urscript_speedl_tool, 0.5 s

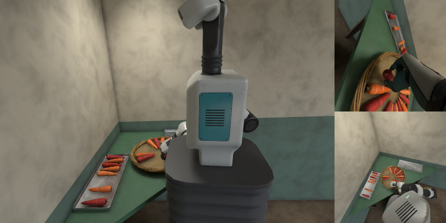R -28 622 927, -7 91 40, -95 6 -30, 14, tips 15 27 124, 16 67 125, 6 45 63, -11 42 56, -22 42 51. Base. Camera 717, -2 34 94, 100 5 0

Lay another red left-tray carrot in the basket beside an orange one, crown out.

speedl(in_tool([0.002, -0.003, 0.004, 0.00, 0.00, 0.00]), a=5)
rq_move(255)
set_thumb([0.000, 0.000, 0.000])
set_index([0.000, 0.000, 0.000])
set_middle([0.000, 0.000, 0.000])
set_ring([0.000, 0.000, 0.000])
set_little([0.000, 0.000, 0.000])
set_base([0.000, 0.000, 0.000])
